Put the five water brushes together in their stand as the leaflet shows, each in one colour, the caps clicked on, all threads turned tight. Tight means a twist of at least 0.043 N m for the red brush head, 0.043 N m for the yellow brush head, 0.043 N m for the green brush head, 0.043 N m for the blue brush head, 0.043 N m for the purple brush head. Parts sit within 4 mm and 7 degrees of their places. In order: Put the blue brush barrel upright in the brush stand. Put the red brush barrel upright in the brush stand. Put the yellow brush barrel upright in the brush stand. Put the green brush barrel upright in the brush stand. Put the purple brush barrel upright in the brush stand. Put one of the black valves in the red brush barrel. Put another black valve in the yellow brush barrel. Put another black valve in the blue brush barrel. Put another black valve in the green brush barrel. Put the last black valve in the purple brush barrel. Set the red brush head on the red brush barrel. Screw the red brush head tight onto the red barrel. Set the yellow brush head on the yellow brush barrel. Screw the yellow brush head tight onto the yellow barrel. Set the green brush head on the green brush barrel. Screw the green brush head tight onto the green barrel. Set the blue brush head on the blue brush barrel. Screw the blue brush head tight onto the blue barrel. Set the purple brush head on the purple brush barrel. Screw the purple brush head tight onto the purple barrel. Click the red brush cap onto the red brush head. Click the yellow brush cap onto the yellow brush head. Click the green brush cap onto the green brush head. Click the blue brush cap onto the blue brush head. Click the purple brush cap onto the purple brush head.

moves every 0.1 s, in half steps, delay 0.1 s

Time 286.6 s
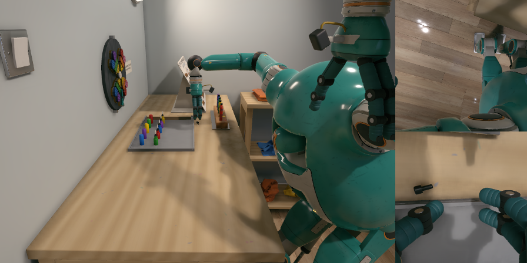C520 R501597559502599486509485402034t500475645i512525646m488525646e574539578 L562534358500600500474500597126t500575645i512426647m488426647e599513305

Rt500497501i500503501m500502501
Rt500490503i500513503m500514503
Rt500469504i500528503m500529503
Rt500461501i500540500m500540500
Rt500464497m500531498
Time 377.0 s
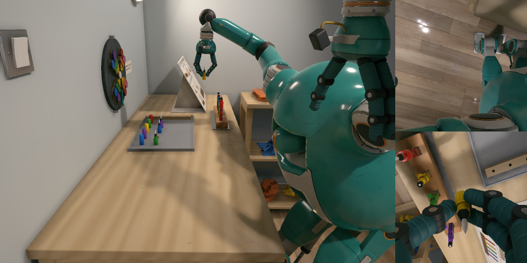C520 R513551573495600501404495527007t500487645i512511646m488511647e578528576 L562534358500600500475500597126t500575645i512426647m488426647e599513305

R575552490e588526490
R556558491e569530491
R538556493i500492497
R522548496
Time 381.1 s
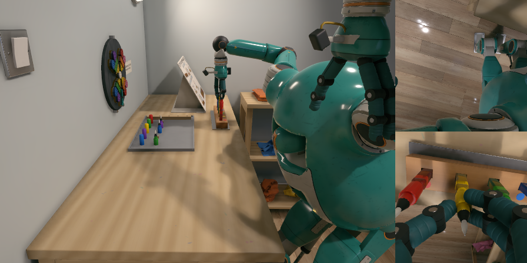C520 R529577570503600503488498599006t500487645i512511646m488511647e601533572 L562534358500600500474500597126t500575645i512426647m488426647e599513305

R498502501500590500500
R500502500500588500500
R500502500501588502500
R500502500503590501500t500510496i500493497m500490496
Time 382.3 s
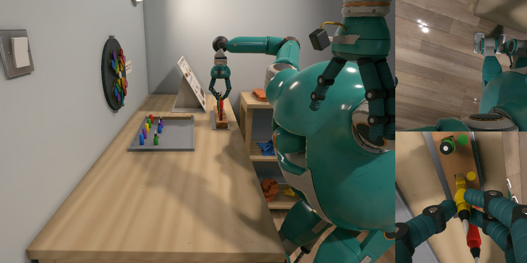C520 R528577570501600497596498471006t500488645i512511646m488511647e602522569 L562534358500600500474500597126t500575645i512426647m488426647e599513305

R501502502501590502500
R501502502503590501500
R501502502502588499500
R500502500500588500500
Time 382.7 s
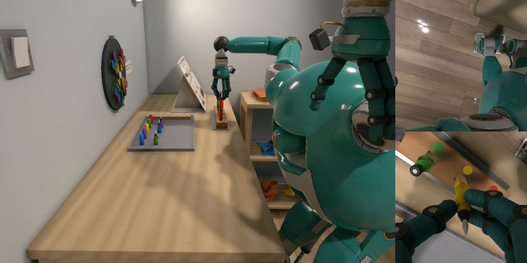C520 R528577571499600498557499418006t500488645i512511646m488511647e603523569 L562534358500600500474500597126t500575645i512426647m488426647e599513305

R500502500501590502500
R501502502501590502500
R501502502500588500500
R502502499500588500500
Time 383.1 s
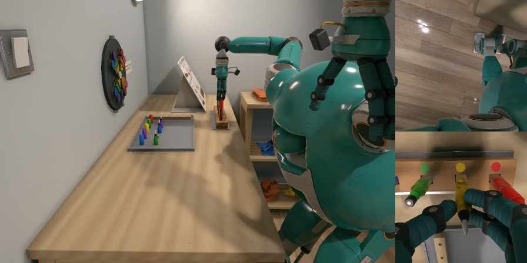C520 R528577571497600499494499400006t500488645i512511646m488511647e605523569 L562534358500600500474500597126t500575645i512426647m488426647e599513305

R502500499502588499500
R500502500502588499500
R500502500500590500500
R502502499501586502500
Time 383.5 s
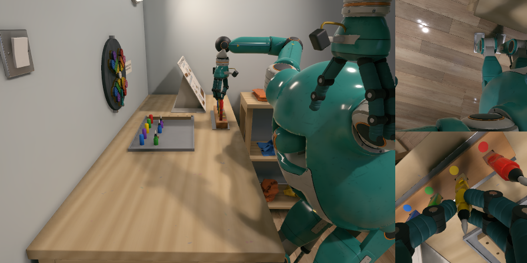C520 R529578571497600501435499424006t500487645i512511646m488511647e605523568 L562534358500600500474500597126t500575645i512426647m488426647e599513305

R502502499501566502500
R500502500500542500500
R500502500500520500500
hold
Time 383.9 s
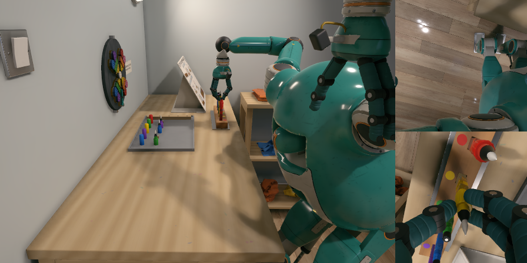C520 R529578571497600502407498464006t500487645i512511646m488511647e605523568 L562534358500600500474500597126t500575645i512426647m488426647e599513305

hold
Rt500509497i500494498m500491497
Rt500503499i500498499m500497499
Rt500499500i500501500m500501500
Rt500498500i500502500m500502500
Rt500497500i500503500m500503500
Rt500496500i500504500m500504500
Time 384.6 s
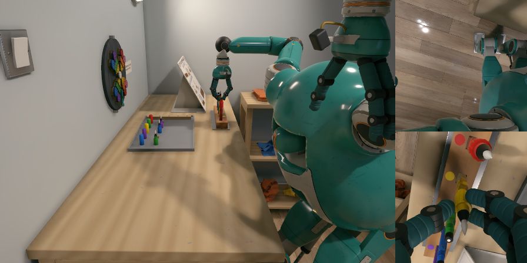C520 R529578571497600502406498467011t500485645i512513646m488513647e605523568 L562534358500600500474500597126t500575645i512426647m488426647e599513305

Rt500494500i500507500m500508500
Rt500496500i500505500m500506499
hold
Rm500501500
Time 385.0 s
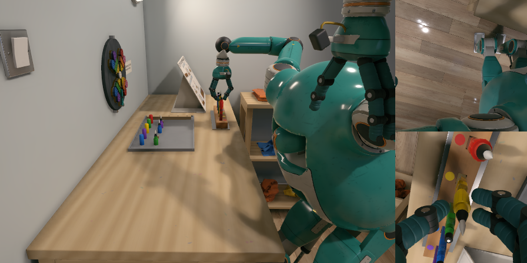C520 R529578571497600502406498467022t500480645i512519646m488519646e605523568 L562534358500600500474500597126t500575645i512426647m488426647e599513305

R500498500500498500500e499514504
R498496501499480498500e496536512
R499494503499458498500e490560519
R499490503499430498500e488562519
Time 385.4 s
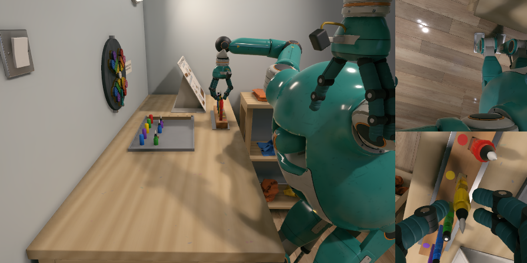C520 R529577571497600502410498457023t500479645i512519646m488520647e605526569 L562534358500600500474500597126t500575645i512426647m488426647e599513305

R499488503499406498500e486544514
R498492501499396498500
R498498501499394498500
R498500501499394498500e497506503
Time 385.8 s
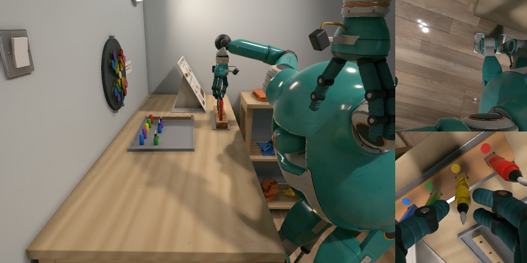C520 R529575571498600500457499410023t500479645i512519646m488520647e602537573 L562534358500600500474500597126t500575645i512426647m488426647e599513305

R498500501499394498500
R498500501499392498500
R497500499500392500500
R497500499500394500500e491512503
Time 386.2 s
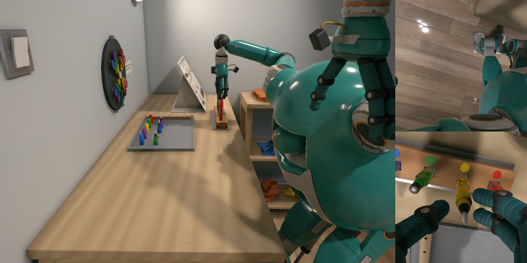C520 R528575571499600499535499406023t500479645i512519646m488520647e600539573 L562534358500600500475500597126t500575645i512426647m488426647e599513305

R497500499499394498500e498492501
R499500498497392499500
R499500496498394501500e492508503
R499500496500394500500e496502501
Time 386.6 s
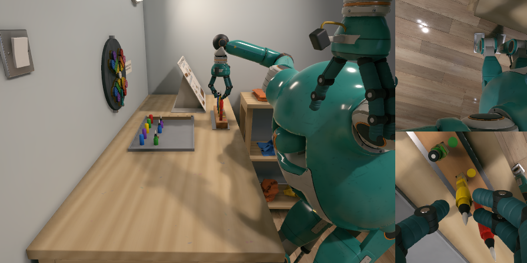C520 R528575571500600498591499459023t500479645i512519646m488520647e599540574 L562534358500600500475500597126t500575645i512426647m488426647e599513305

R499500498500392500500e500496500
R501500497498394501500e508486497
R501500497498394501500
R501500497498394501500
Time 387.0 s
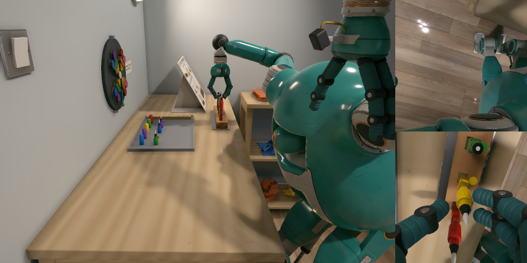C520 R528575570501600499593500536023t500479645i512519646m488520647e599539574 L562534358500600500475500597126t500575645i512426647m488426647e599513305

R501500497498392501500e504496499
R502500499498394501500e508490497
R502500499498394501500
R502500499496394501500e502502499
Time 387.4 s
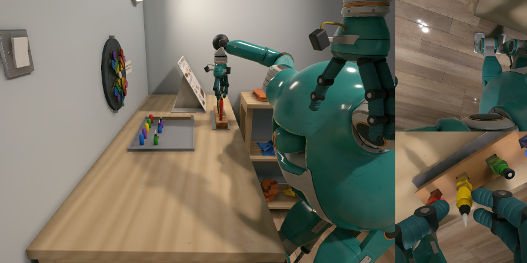C520 R528575570501600499540500592023t500479645i512519646m488520647e599539574 L562534358500600500474500597126t500575645i512426647m488426647e599513305

R503500501497392499500e506490498
R503500501497394499500
R502500499497392499500e501508502
R503500501498392501500e506494498
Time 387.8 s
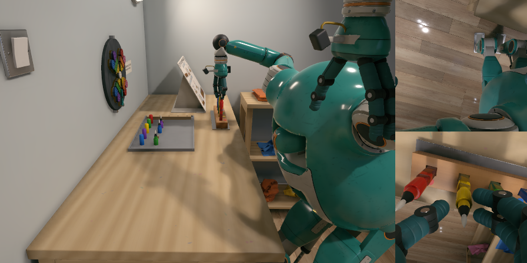C520 R529575570502600499463502593023t500479645i512519646m488520647e599540574 L562534358500600500474500597126t500575645i512426647m488426647e599513305

R501500502497394499500
R501506502497394499500e494510502
R501512502497398499500
R501512502497424499500
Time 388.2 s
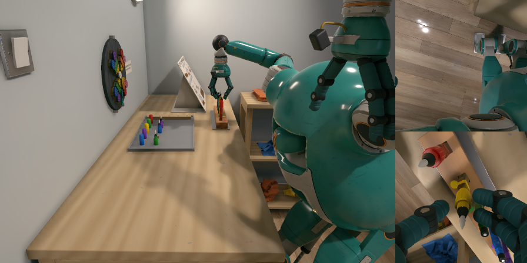C520 R529576570503600500408502539023t500479645i512519646m488520647e598541574 L562534358500600500474500597126t500575645i512426647m488426647e599513305

R501508502497454499500
R500504500500478500500
R500500500
hold
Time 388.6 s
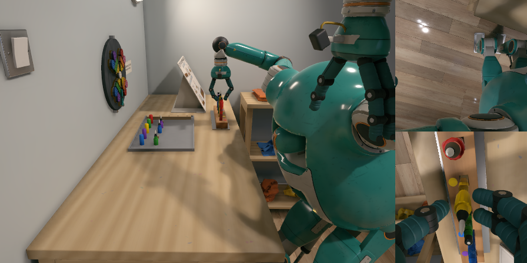C520 R529578570503600500400503509023t500479645i512519646m488520647e598543575 L562534358500600500474500597126t500575645i512426647m488426647e599513305

hold
Rt500504500i500497500m500496500
Rt500505500i500496500m500495500
Rt500505500m500495500
Rt500505500i500496500m500495500
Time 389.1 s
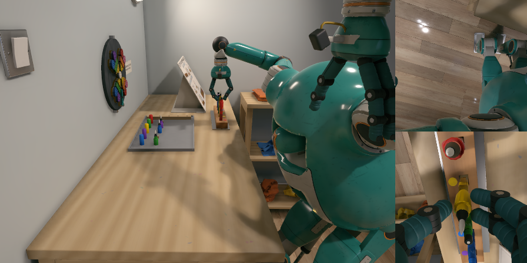C520 R529578570503600500400503509016t500483645i512517646m488516647e598543575 L562534358500600500474500597126t500575645i512426647m488426647e599513305

Rt500505500i500496500m500495500
Rt500505500i500496500m500494500
Rt500499500i500499501m500499500
Rt500506497i500496498m500495497
Rt500512494i500492496m500491495
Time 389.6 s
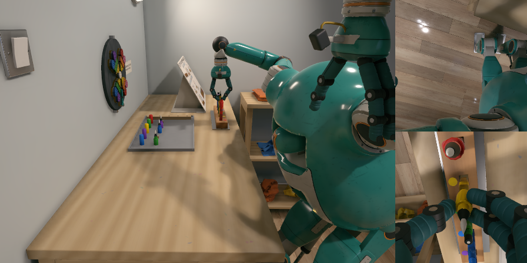C520 R529578570503600500400503509010t500486646i512514647m488513648e598543575 L562534358500600500474500597126t500575645i512426647m488426647e599513305

Rt500517492i500489495m500488495
R500500500500504500500
R502500499500520500500
R502500499500542500500t500512495i500492497m500490496
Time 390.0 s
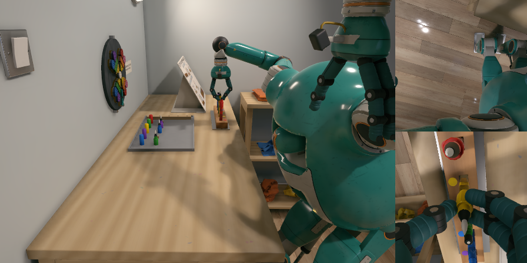C520 R529578570503600500401503510006t500488645i512512646m488512646e598543575 L562534358500600500474500597126t500575645i512426647m488426647e599513305

R499500498500570500500t500510496i500494498m500492497
R499500498500594500500e505478496
R499500498502604499500i500493497
R499500498502606499500t500512494i500492497m500490496
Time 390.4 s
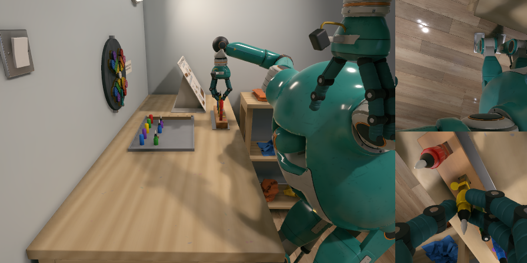C520 R529578570503600498417503555007t500488645i512512646m488512646e599541574 L562534358500600500474500597126t500575645i512426647m488426647e599513305

R497502499503608501500t500514493i500491496m500489495
R499502498503606501500t500515493i500490496m500488495
R499500498500606500500e513476493
R498500501500606500500
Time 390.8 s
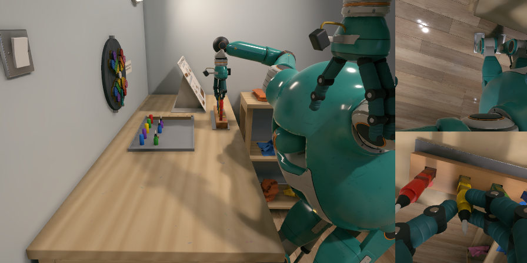C520 R529578570501600498481502598006t500489645i512512646m488512646e601537573 L562534358500600500474500597126t500575645i512426647m488426647e599513305

R498500501502608499500e502500499
R500500500503606501500
R498500501503606501500e504500499
R501500502502608499500e501510502
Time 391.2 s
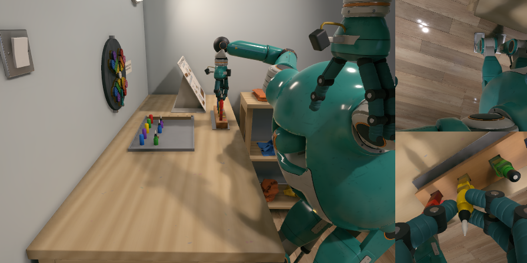C520 R528578570499600498556502583006t500489645i512512646m488512646e602535572 L562534358500600500474500597126t500575645i512426647m488426647e599513305

R499500503500608500500
R499500503500606500500
R501500502502606499500e500502500
R500500500503606501500
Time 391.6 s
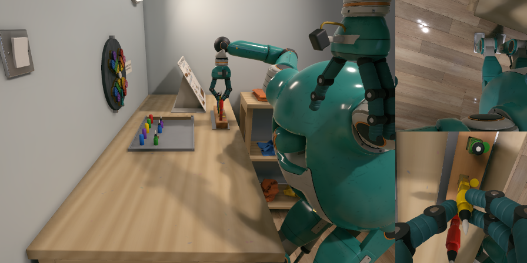C520 R528578570498600499598502517006t500489645i512512646m488512646e603534572 L562534358500600500475500597126t500575645i512426647m488426647e599513305

R501500502503608501500
R501500504502608499500e498498501
R501500502502606499500e493512505
R501500502501606502500
